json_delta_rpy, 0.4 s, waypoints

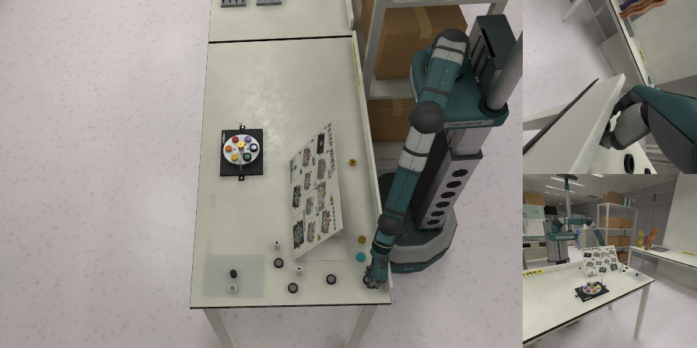R 352 593 915, 33 -1 -94, 4 100 1, 19, tips 14 23 125, 15 70 126, 6 44 74. Base. Camera 649 1154 2565, 3 -52 -85, -100 4 -6

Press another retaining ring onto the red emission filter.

{"arm": {"position": {"x": -0.2, "y": -1.3, "z": -3.1}, "rotation": {"roll": -0.3, "pitch": 0.1, "yaw": 0.0}, "grip": 0.03, "thumb": {"thumb_x": 1.1, "thumb_y": 8.1, "thumb_z": -1.9}, "index": {"index_x": 1.1, "index_y": -10.5, "index_z": -2.8}, "middle": {"middle_x": 0.0, "middle_y": 0.0, "middle_z": -3.0}}, "base": {"forward": 0.2, "left": 0.0, "turn_left": 0.0}}
